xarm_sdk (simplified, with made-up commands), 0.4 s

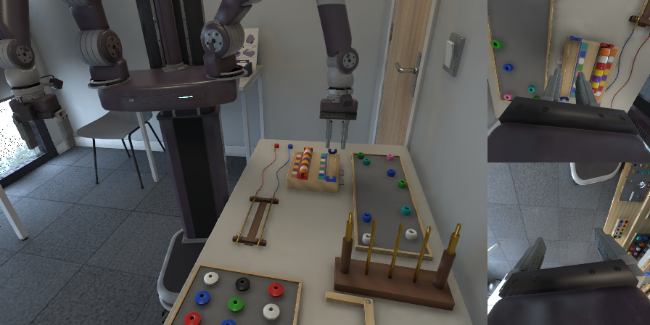R 316 -266 204, 0 0 -100, 0 100 0, 94. L 243 495 116, 19 -6 -98, -24 -97 1, 30. Base. Camera 1039 290 519, -87 -6 -49, -3 100 -8
right.set_servo_cartesian([316.1, -265.8, 203.6, 180.0, -0.1, -180.0])
right.set_gripper_position(850)
left.set_servo_cartesian([242.9, 494.8, 116.5, 179.4, -11.5, -14.0])
left.set_gripper_position(271)
base.move(0.0, 0.0, 0.0)

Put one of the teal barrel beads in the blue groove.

right.set_servo_cartesian([316.3, -265.8, 203.6, 180.0, -0.1, -180.0])
left.set_servo_cartesian([220.8, 556.1, 104.6, 179.6, 3.5, -14.1])
base.move(0.0, -0.1, 0.0)
